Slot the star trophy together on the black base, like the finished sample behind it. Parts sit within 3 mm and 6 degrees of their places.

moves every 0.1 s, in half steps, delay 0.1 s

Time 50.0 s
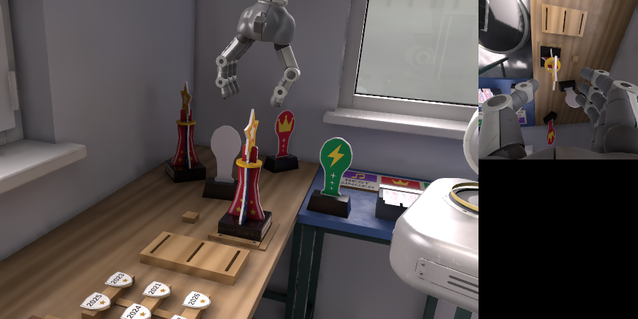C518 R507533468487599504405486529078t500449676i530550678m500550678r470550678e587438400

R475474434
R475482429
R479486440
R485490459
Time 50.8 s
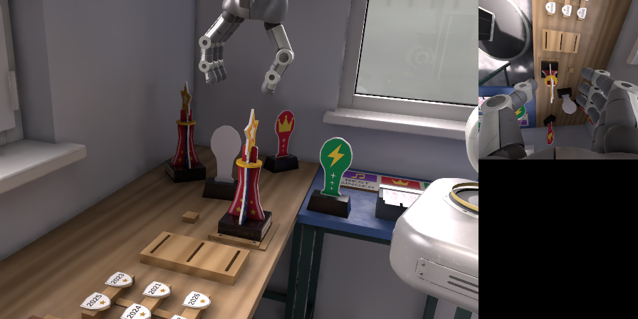C518 R500526449487599504405487529079t500448676i530550678m500550678r470550678e591438396

hold
hold
hold
hold
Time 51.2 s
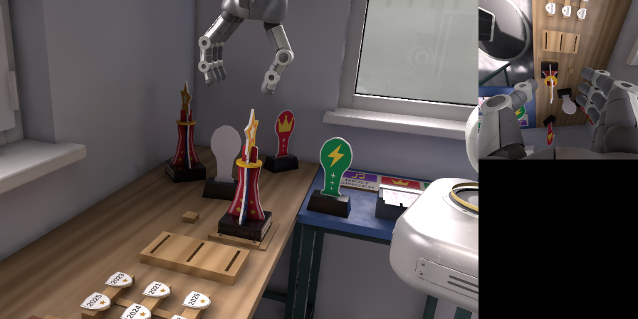C518 R500526449487599504405487529079t500448676i530550678m500550678r470550678e591438396

hold
hold
hold
hold
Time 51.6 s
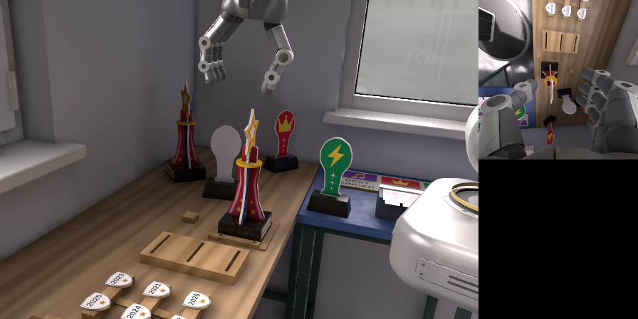C518 R500526449487599504405487529079t500448676i530550678m500550678r470550678e591438396

done
